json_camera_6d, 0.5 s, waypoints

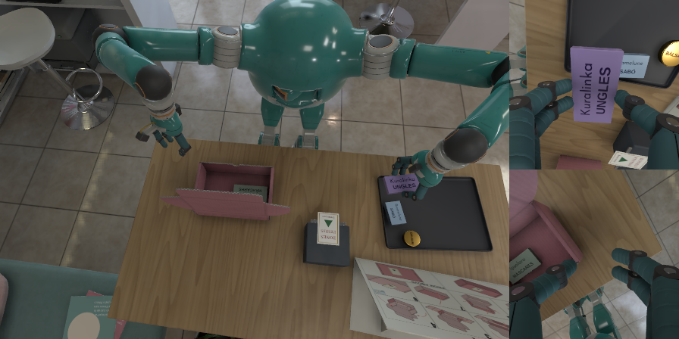R -225 -65 789, -7 49 87, -80 -55 25, 40, tips 0 -29 145, 12 28 147, -12 28 146. L 415 37 789, -5 36 93, 9 93 -36, 46, tips 0 32 145, 12 -31 146, -12 -31 147. Base. Camera 891, -5 -37 -93
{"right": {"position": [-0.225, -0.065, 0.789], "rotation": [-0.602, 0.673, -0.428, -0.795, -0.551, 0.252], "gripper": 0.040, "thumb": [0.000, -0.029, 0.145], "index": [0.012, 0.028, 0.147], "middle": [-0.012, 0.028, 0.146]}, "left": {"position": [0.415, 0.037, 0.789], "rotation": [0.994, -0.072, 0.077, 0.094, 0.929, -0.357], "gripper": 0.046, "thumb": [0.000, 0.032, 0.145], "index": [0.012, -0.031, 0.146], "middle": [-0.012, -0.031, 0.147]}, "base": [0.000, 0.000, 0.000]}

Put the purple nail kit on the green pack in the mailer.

{"right": {"position": [-0.225, -0.065, 0.789], "rotation": [-0.603, 0.673, -0.428, -0.795, -0.551, 0.253], "gripper": 0.040, "thumb": [0.000, -0.029, 0.145], "index": [0.012, 0.028, 0.147], "middle": [-0.012, 0.029, 0.147]}, "left": {"position": [0.231, 0.033, 0.801], "rotation": [0.999, 0.000, 0.044, 0.016, 0.933, -0.359], "gripper": 0.031, "thumb": [0.000, 0.023, 0.143], "index": [0.012, -0.024, 0.145], "middle": [-0.012, -0.025, 0.145]}, "base": [0.000, 0.000, 0.000]}
